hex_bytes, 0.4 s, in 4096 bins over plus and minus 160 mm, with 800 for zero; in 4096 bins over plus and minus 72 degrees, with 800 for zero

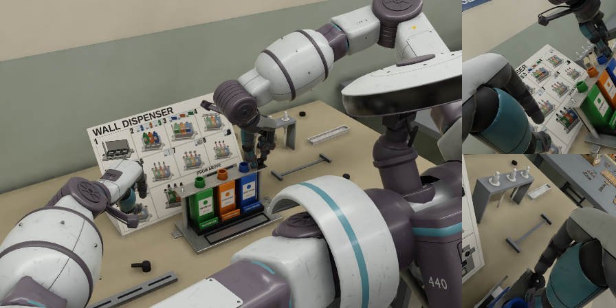R 63 714 1147, 1 100 1, 66 -1 75, 11, tips 22 38 153, 24 82 155, 9 56 79. L -221 658 890, 10 87 49, -19 50 -85, 4, tips 21 -41 153, 24 -76 155, 8 -54 93. Base. Camera 1671, -1 52 85, 100 2 0

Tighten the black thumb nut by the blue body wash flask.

7F981980680880732AE0D8047E38007F583080A800800800800800800800800800F69800800800800800800800800800800800800
